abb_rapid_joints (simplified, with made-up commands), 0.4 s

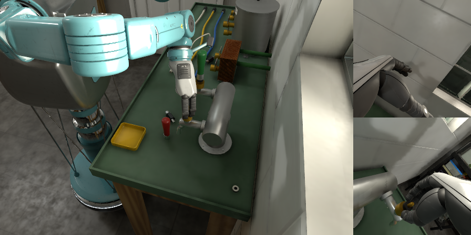R joints 113 36 -116 109 82 -104 154, 456 -263 216, 0 0 -100, 10 -100 0, 23, tips 15 28 124, 24 65 125, 6 66 125. L joints 78 7 -29 122 30 -102 108, 486 -3 550, 36 -86 -35, -92 -38 -1, 96, tips 15 12 123, 21 -106 124, 4 -106 125. Torso joints 333. Base. Camera 453 -746 704, -4 68 -74, 100 4 -2
T_ROB_R: MoveAbsJ [113.5,36.2,-116.0,109.3,82.4,-104.2,153.7], v10, fine, tool0;
T_ROB_R: g_MoveTo 22.6;
T_ROB_R: Set_thumb [14.8,28.0,124.0];
T_ROB_R: Set_index [23.6,65.3,125.2];
T_ROB_R: Set_middle [5.9,65.8,125.5];
T_ROB_L: MoveAbsJ [77.5,7.0,-28.6,122.5,30.1,-102.0,108.5], v10, fine, tool0;
T_ROB_L: g_MoveTo 96.0;
T_ROB_L: Set_thumb [15.2,11.9,123.1];
T_ROB_L: Set_index [21.2,-105.6,124.3];
T_ROB_L: Set_middle [4.1,-106.2,125.3];
Set_torso [333.0];
Set_base [0.0,0.0,0.0];

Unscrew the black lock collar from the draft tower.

T_ROB_R: MoveAbsJ [115.9,30.3,-120.6,97.6,97.7,-104.6,168.2], v150, fine, tool0;
T_ROB_R: g_MoveTo 22.8;
T_ROB_R: Set_thumb [14.6,27.7,124.0];
T_ROB_R: Set_index [23.6,65.4,125.2];
T_ROB_L: MoveAbsJ [77.8,6.7,-28.2,122.3,30.2,-102.3,108.2], v10, fine, tool0;
Set_torso [331.3];
